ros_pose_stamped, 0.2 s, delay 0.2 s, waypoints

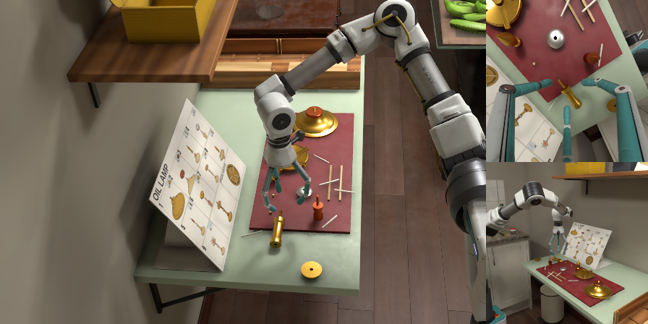R 489 -350 919, 0 0 -100, -35 94 0, 70, tips 0 -42 200, 36 20 200, -35 20 199. Base. Camera 384 891 2134, 12 -75 -65, -99 -8 -10
pose: {position: {x: 0.4888, y: -0.3504, z: 0.9193}, orientation: {x: 0.179, y: -0.984, z: 0.000, w: 0.002}}
gripper: {position: 0.0695}
thumb: {thumb_x: 0.0000, thumb_y: -0.0415, thumb_z: 0.1997}
index: {index_x: 0.0357, index_y: 0.0205, index_z: 0.1996}
middle: {middle_x: -0.0354, middle_y: 0.0204, middle_z: 0.1994}
base: {forward: 0.0000, left: 0.0000, turn_left: 0.000}

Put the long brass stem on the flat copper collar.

pose: {position: {x: 0.5065, y: -0.3470, z: 0.8813}, orientation: {x: -0.055, y: -0.998, z: -0.001, w: 0.001}}
gripper: {position: 0.0697}
thumb: {thumb_x: 0.0000, thumb_y: -0.0419, thumb_z: 0.1997}
index: {index_x: 0.0354, index_y: 0.0203, index_z: 0.1997}
middle: {middle_x: -0.0360, middle_y: 0.0203, middle_z: 0.1994}
base: {forward: 0.0000, left: 0.0005, turn_left: 0.000}
